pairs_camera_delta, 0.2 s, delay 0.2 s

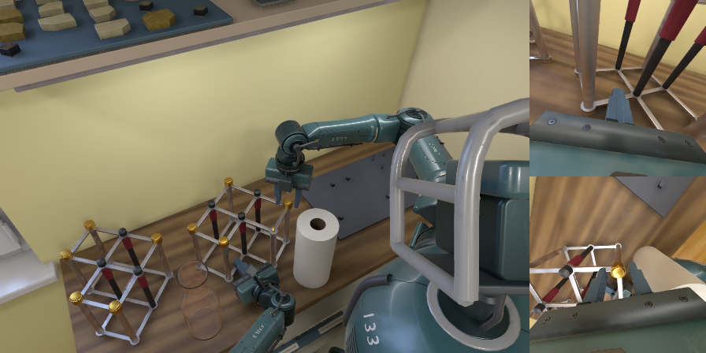R 61 63 979, 1 73 69, 96 19 -21, 39. L -73 241 1027, -54 -33 77, 82 -40 41, 0. Base. Camera 906, -1 -73 -69

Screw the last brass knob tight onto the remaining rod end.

R: position x=+4 y=-21 z=-15 rotation rx=+0.0 ry=-1.4 rz=-1.4 | L: position x=+0 y=+8 z=+4 rotation rx=-1.3 ry=+0.5 rz=-0.7
